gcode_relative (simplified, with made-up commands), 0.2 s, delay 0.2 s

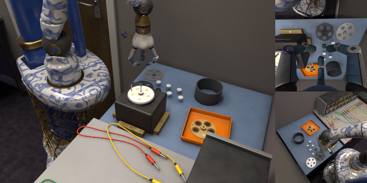R 261 274 916, 1 -1 -100, 18 98 -1, 30, tips 0 -23 133, 20 11 132, -20 11 132. Base. Camera 921 -311 1516, -58 49 -65, 65 76 -1

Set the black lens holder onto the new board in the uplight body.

G91 G1 X-1.6 Y1.5 Z-44.0 A0.0 B0.0 C0.0 S30.6
